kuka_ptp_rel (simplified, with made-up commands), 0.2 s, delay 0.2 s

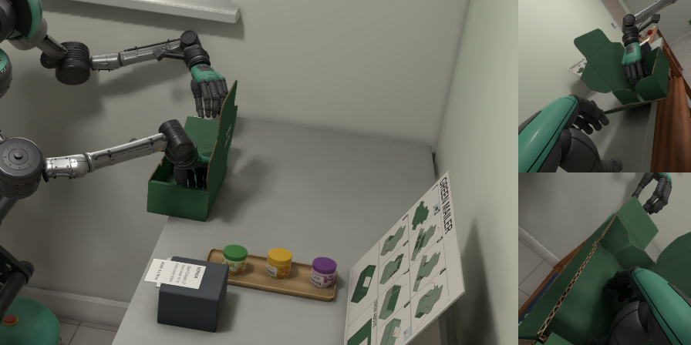R joints 66 26 -58 76 81 -65 -56, 585 -35 17, 19 1 -98, 4 100 2, 69, tips 14 6 124, 20 90 125, 4 89 125, -13 90 122, -28 90 109. L joints 31 40 2 83 97 -78 -62, 556 293 87, 23 -42 -88, -44 76 -48, 50, tips 15 -15 124, 21 -80 125, 4 -79 125, -13 -80 122, -27 -82 109. Torso joints 222. Base. Camera 841 -1755 975, -6 89 -45, 99 12 11

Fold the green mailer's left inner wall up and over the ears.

R: GRIP(69.1)
L: PTP_REL {A1 4.81, A2 -1.78, A3 -3.22, A4 -4.26, A5 0.67, A6 -4.23, A7 -2.84}
